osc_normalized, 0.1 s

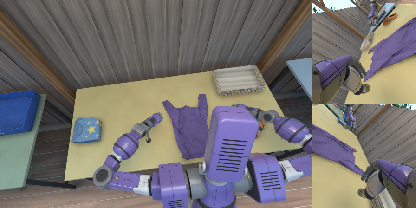R 477 -312 905, 36 5 -93, 55 79 26, 25, tips 15 27 124, 21 67 125, 4 67 125, -13 68 121. L 495 217 903, 42 -5 -91, -46 85 -26, 25, tips 15 -27 125, 21 -67 125, 4 -67 125, -12 -68 122. Base. Camera 37 216 1943, 49 0 -87, -11 -99 -6

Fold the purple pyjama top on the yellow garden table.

[0.000, 0.000, 0.000, 0.000, 0.000, 0.000, 0.47, 0.000, 0.000, 0.000, 0.000, 0.000, 0.000, 0.000, 0.000, 0.000, 0.000, 0.000, 0.000, 0.093, -0.043, -0.028, 0.022, 0.017, 0.000, 0.45, 0.000, 0.006, 0.000, 0.000, 0.000, 0.000, 0.000, -0.009, 0.000, 0.000, -0.006, 0.000, 0.000, 0.000, 0.000]
